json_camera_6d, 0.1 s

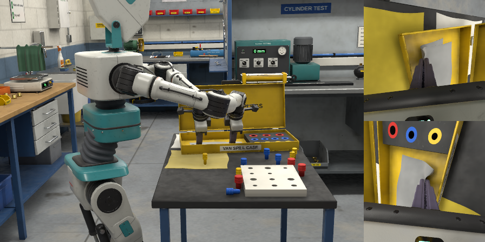R 226 101 1981, -1 75 67, 7 67 -74, 2. L 77 107 1973, 0 75 67, -7 -67 74, 2. Base. Camera 576, -3 -97 -22
{"right": {"position": [0.226, 0.101, 1.981], "rotation": [0.998, -0.042, 0.055, 0.069, 0.665, -0.743], "gripper": 0.002}, "left": {"position": [0.077, 0.107, 1.973], "rotation": [-0.998, 0.041, -0.053, -0.067, -0.665, 0.744], "gripper": 0.002}, "base": [0.000, 0.000, 0.000]}

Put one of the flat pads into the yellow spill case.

{"right": {"position": [0.226, 0.101, 1.981], "rotation": [0.998, -0.043, 0.054, 0.069, 0.667, -0.742], "gripper": 0.028}, "left": {"position": [0.077, 0.107, 1.973], "rotation": [-0.998, 0.040, -0.054, -0.067, -0.667, 0.742], "gripper": 0.028}, "base": [0.000, 0.000, 0.000]}
